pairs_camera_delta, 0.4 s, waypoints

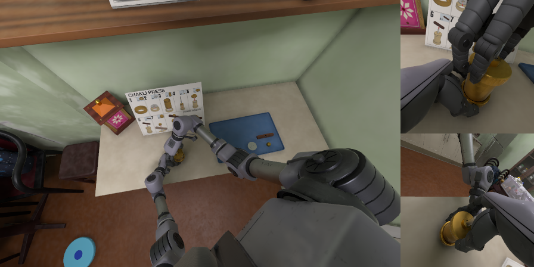R -135 112 829, 0 36 93, -60 75 -29, 69, tips 15 5 124, 24 89 125, 5 89 125, -11 41 66, -27 38 59. L -151 151 909, 65 -3 76, 49 78 -39, 42, tips 15 -8 124, 24 -85 126, 5 -45 63, -12 -43 56, -28 -40 51. Base. Camera 913, 0 -36 -93

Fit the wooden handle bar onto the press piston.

R: position x=-1 y=+1 z=-1 rotation rx=-0.3 ry=-2.8 rz=-6.8 grip=-18 thumb thumb_x=+0 thumb_y=+11 thumb_z=+0 index index_x=+0 index_y=-6 index_z=+0 middle middle_x=+0 middle_y=-5 middle_z=-1 ring ring_x=+0 ring_y=+0 ring_z=-3 little little_x=+0 little_y=+0 little_z=-3 | L: position x=+0 y=+0 z=+0 grip=-15 thumb thumb_x=+5 thumb_y=-34 thumb_z=-6 index index_x=-3 index_y=+32 index_z=-6 middle middle_x=+0 middle_y=+0 middle_z=+0 ring ring_x=+0 ring_y=+0 ring_z=-1 little little_x=+0 little_y=+0 little_z=+0 | base forward=+0 left=+0 turn_left=+0.0
